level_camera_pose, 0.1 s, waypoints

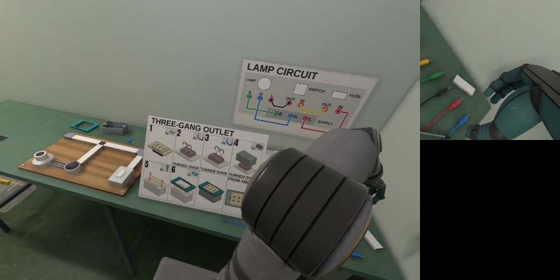R 429 396 327, 0 100 0, 100 0 0, 43, tips 13 11 104, 18 67 105, 3 67 105. Base. Camera 600, 5 58 81, 100 -8 0
R607599332500600500600500500043t500500500i500500500m500500500 B500500500

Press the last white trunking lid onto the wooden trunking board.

R607599332500600500600500500044t500499500 B500445501
